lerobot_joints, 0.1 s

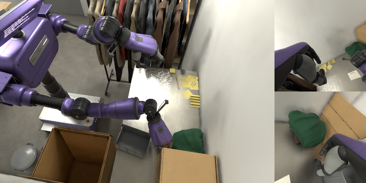R joints 76 1 -15 31 -16 -83 57, 1105 -410 34, 0 0 -100, 61 -79 0, 15, tips 29 53 196, 30 111 198, 11 76 128, -17 70 115, -38 70 101. L joints 97 -22 -28 48 1 -100 40, 957 -105 475, 20 3 -98, -97 -14 -21, 15, tips 29 -53 196, 30 -111 198, 11 -76 130, -17 -70 116, -37 -68 104. Torso joints 446. Camera 996 -789 1287, -9 52 -85, 99 16 -1
{"right_j1.pos": 76.2, "right_j2.pos": 1.1, "right_j3.pos": -15.4, "right_j4.pos": 31.5, "right_j5.pos": -16.0, "right_j6.pos": -83.2, "right_j7.pos": 57.5, "right_grip.pos": 9, "right_thumb_x.pos": 28.9, "right_thumb_y.pos": 52.5, "right_thumb_z.pos": 196.1, "right_index_x.pos": 29.9, "right_index_y.pos": 111.4, "right_index_z.pos": 197.9, "right_middle_x.pos": 11.3, "right_middle_y.pos": 75.9, "right_middle_z.pos": 128.5, "right_ring_x.pos": -17.0, "right_ring_y.pos": 70.3, "right_ring_z.pos": 114.7, "right_little_x.pos": -37.8, "right_little_y.pos": 69.6, "right_little_z.pos": 101.3, "left_j1.pos": 97.1, "left_j2.pos": -21.6, "left_j3.pos": -28.0, "left_j4.pos": 48.2, "left_j5.pos": 0.8, "left_j6.pos": -100.0, "left_j7.pos": 39.8, "left_grip.pos": 9, "left_thumb_x.pos": 28.8, "left_thumb_y.pos": -52.7, "left_thumb_z.pos": 195.8, "left_index_x.pos": 30.0, "left_index_y.pos": -111.4, "left_index_z.pos": 198.2, "left_middle_x.pos": 10.8, "left_middle_y.pos": -76.0, "left_middle_z.pos": 129.8, "left_ring_x.pos": -17.3, "left_ring_y.pos": -70.2, "left_ring_z.pos": 115.8, "left_little_x.pos": -37.2, "left_little_y.pos": -68.4, "left_little_z.pos": 104.4, "t1.pos": 445.9}

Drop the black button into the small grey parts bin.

{"right_j1.pos": 76.2, "right_j2.pos": 1.2, "right_j3.pos": -15.4, "right_j4.pos": 31.5, "right_j5.pos": -16.0, "right_j6.pos": -83.2, "right_j7.pos": 57.5, "right_grip.pos": 9, "right_thumb_x.pos": 29.1, "right_thumb_y.pos": 52.2, "right_thumb_z.pos": 196.1, "right_index_x.pos": 29.7, "right_index_y.pos": 111.7, "right_index_z.pos": 197.9, "right_middle_x.pos": 11.3, "right_middle_y.pos": 76.0, "right_middle_z.pos": 130.1, "right_ring_x.pos": -17.0, "right_ring_y.pos": 70.1, "right_ring_z.pos": 116.1, "right_little_x.pos": -36.8, "right_little_y.pos": 68.6, "right_little_z.pos": 103.3, "left_j1.pos": 97.1, "left_j2.pos": -21.6, "left_j3.pos": -28.0, "left_j4.pos": 48.2, "left_j5.pos": 0.8, "left_j6.pos": -99.9, "left_j7.pos": 39.8, "left_grip.pos": 9, "left_thumb_x.pos": 29.1, "left_thumb_y.pos": -52.6, "left_thumb_z.pos": 196.1, "left_index_x.pos": 29.8, "left_index_y.pos": -111.3, "left_index_z.pos": 198.2, "left_middle_x.pos": 10.7, "left_middle_y.pos": -76.1, "left_middle_z.pos": 130.1, "left_ring_x.pos": -17.4, "left_ring_y.pos": -70.1, "left_ring_z.pos": 115.2, "left_little_x.pos": -36.7, "left_little_y.pos": -68.4, "left_little_z.pos": 104.4, "t1.pos": 445.9}
